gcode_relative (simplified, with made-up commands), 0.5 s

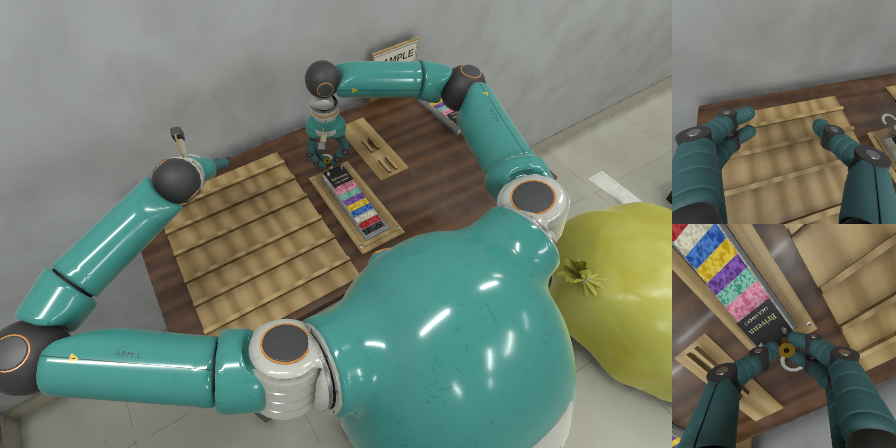R 507 -91 80, 0 0 -100, 57 82 0, 8, tips 0 -13 146, 12 12 147, -12 12 147. L 558 193 185, 72 -23 -65, -30 -95 0, 63, tips 0 41 146, 12 -40 147, -12 -40 146. Base. Camera -96 240 811, 49 -28 -83, -53 -85 -3

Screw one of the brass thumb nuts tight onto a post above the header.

T1 G91 G1 X-9.3 Y4.2 Z-8.4 A0.0 B0.0 C0.0 S0.0
T2 G91 G1 X0.0 Y0.0 Z0.0 A0.0 B0.0 C0.0 S63.6
